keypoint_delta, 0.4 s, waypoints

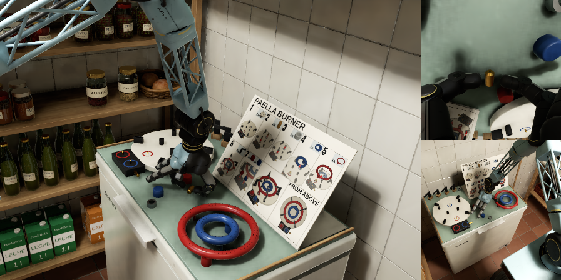R -26 746 1097, -3 97 22, -92 -11 38, 28, tips 0 -27 158, 30 125 157, 0 25 160, -30 125 157. Base. Camera 1623, 2 46 89, 100 -5 0

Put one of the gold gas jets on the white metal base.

R500508501504501498495500501t500500500i500500500m500500500r500500500
